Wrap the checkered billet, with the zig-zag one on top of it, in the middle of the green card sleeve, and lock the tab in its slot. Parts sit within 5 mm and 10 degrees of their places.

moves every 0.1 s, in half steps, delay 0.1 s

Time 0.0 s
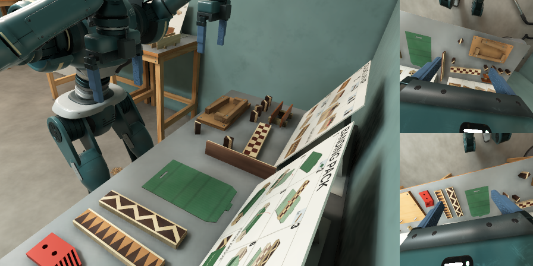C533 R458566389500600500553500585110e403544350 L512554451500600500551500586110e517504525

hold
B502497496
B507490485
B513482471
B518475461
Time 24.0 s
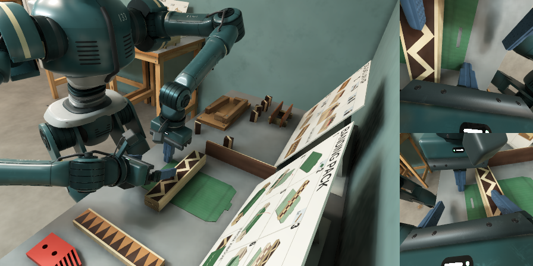C533 R478617388550547573585491447110e376585344 L484625403491599506414489551000e525538456

L510500490
L508496491
L508490491
L508486491
L511482488
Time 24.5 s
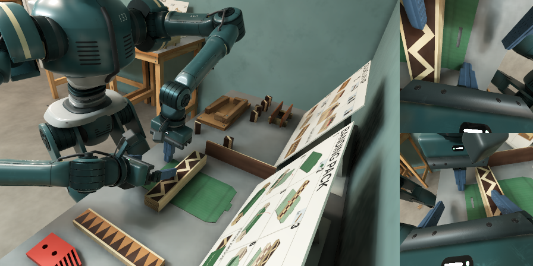C533 R478617388550547573585491447110e376585344 L484624403491599506414490551000e525538456

L514480487
L519478483
L523480481
L525486480
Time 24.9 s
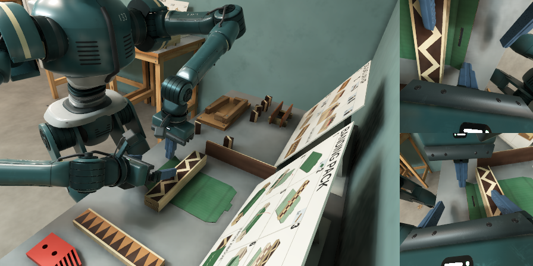C533 R478617388550547573585491447110e376585344 L486620402492599506414490551000e525536457

L528492479
L528498479
L524504482
L517506487
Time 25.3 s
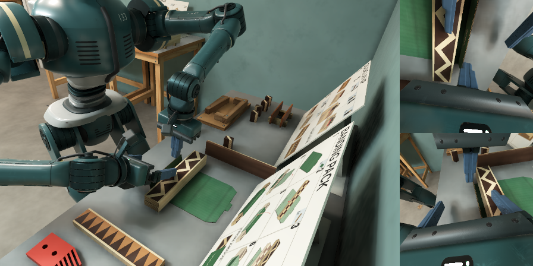C533 R478617388550547573585491447110e376585344 L491617399492600505414490551000e525535458

L512504491
L508504493
hold
hold
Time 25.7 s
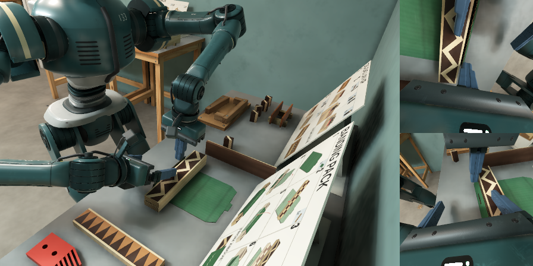C533 R478617388550547573585491447110e376585344 L493618397492600505414491551000e525536458

hold
L509482492498500499500
L523466484498500496500
L553474464494500490500
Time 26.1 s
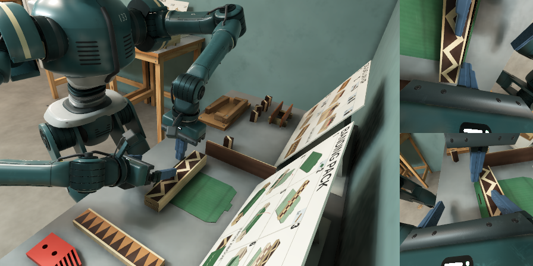C533 R478617388550547573585491447110e376585344 L494616397492600504414491551000e525535458

L580494445491500483500e490490490
L589506434489500480500
L589512427487500479500
L580522417483500474500
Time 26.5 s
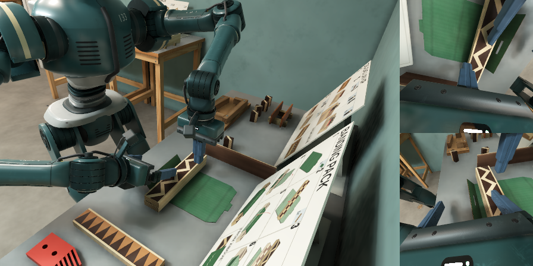C533 R478617388550547573585491447110e376585344 L509613386504600498414504551000e523534455

L572528412481500468500
L564532410481502468500
L557532413482502471500
L541534433485500478500
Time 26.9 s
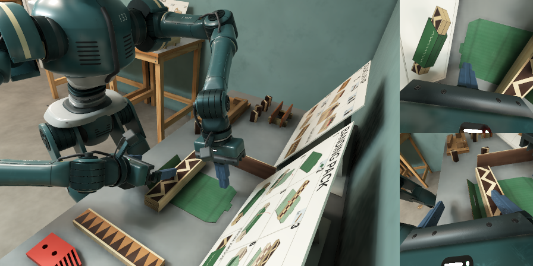C533 R478617388550547573585491447110e376585344 L525618368525596486418529549000e517540445

L523536460490500485500
L511530481
L504522493
L502514497
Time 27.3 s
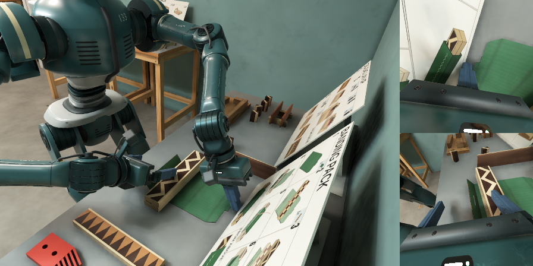C533 R478617388550547573585491447110e376585344 L531624358536591479422541546000e511547439

hold
hold
hold
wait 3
L490510497
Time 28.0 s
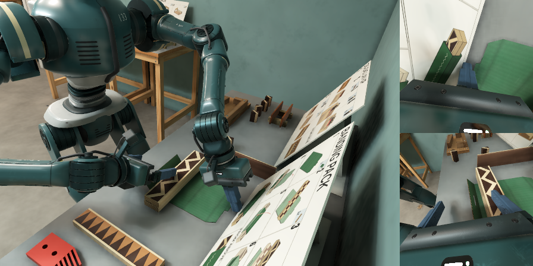C533 R478617388550547573585491447110e376585344 L531624358536591478422543546000e511547439

L483508497502502501500
L483506497
L488504500
L495504501
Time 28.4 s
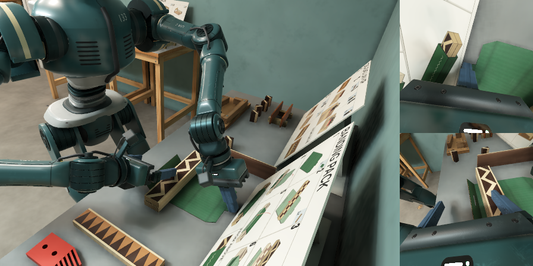C533 R478617388550547573585491447110e376585344 L529625358536591478423542547000e510547439

hold
hold
hold
L495504501
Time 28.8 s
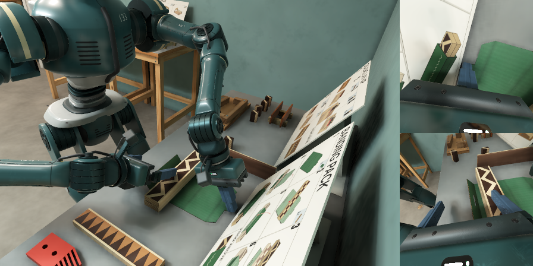C533 R478617388550547573585491447110e376585344 L528625358537590478423543547000e511546439

L495502501
L495498501
L495496501
L494498503
